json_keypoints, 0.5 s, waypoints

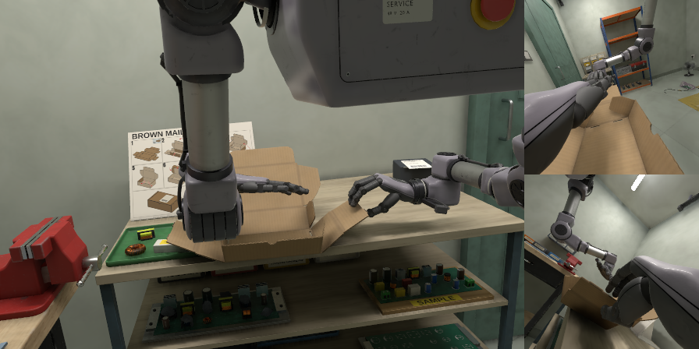R 412 -120 929, 10 83 -55, 6 55 83, 23, tips 15 28 124, 22 66 125, 5 67 125, -12 66 122, -32 66 109. L 401 106 938, -37 -33 -87, -6 94 -33, 29, tips 55 -104 74, 30 -143 97, 5 -153 102, -20 -144 97, -44 -122 85. Base. Camera -448 237 1268, 96 -13 -25, -16 -98 -8
{"right": {"points": [400.2, -219.0, 995.1, 410.5, -131.4, 911.0, 413.3, -107.7, 947.1], "thumb": [15.2, 28.3, 123.7], "index": [22.2, 66.4, 124.9], "middle": [5.0, 66.6, 124.9], "ring": [-12.5, 65.9, 121.6], "little": [-32.1, 66.2, 109.0]}, "left": {"points": [446.2, 145.6, 1042.6, 399.9, 129.2, 930.3, 402.9, 82.9, 946.6], "thumb": [55.2, -103.8, 74.2], "index": [30.2, -142.7, 97.2], "middle": [5.0, -153.1, 101.8], "ring": [-20.1, -144.5, 97.4], "little": [-44.3, -121.9, 85.2]}, "base": [0.0, 0.0, 0.000]}

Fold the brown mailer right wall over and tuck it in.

{"right": {"points": [400.7, -209.2, 990.0, 411.2, -120.3, 907.9, 413.6, -99.6, 939.2], "thumb": [15.6, 34.0, 122.8], "index": [22.1, 62.4, 124.7], "middle": [5.0, 63.8, 124.6], "ring": [-11.9, 61.2, 121.6], "little": [-31.6, 62.7, 109.0]}, "left": {"points": [446.0, 145.4, 1042.5, 399.9, 128.5, 930.3, 402.9, 82.5, 946.6], "index": [30.6, -142.7, 97.2], "middle": [5.0, -152.9, 101.5], "ring": [-19.8, -144.5, 97.4], "little": [-44.6, -121.3, 85.6]}, "base": [0.1, -0.1, 0.000]}
